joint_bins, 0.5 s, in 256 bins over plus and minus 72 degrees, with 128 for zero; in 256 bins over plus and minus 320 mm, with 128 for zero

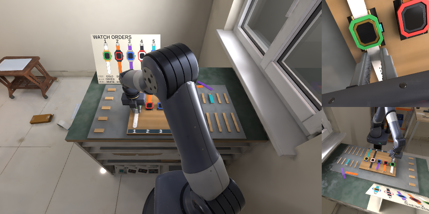R joints -35 46 77 0 58 35, 475 287 903, -1 -1 -100, -1 -100 1, 19. Torso joints 503. Base. Head 0 52. Camera 16 155 1522, 62 0 -79, 0 -100 0

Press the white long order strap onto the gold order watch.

128 128 128 128 128 128 25 128 128 128 128 128 128
